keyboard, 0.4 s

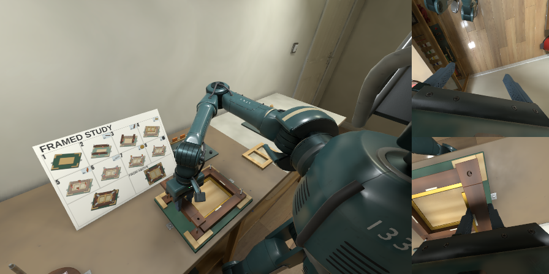R -39 531 372, -7 100 -1, -74 -6 -67, 33. L 81 375 -146, 0 100 0, 20 0 -98, 110. Base. Camera 1432, 4 57 82, 100 -6 0

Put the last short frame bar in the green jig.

R> f5 s1 x13
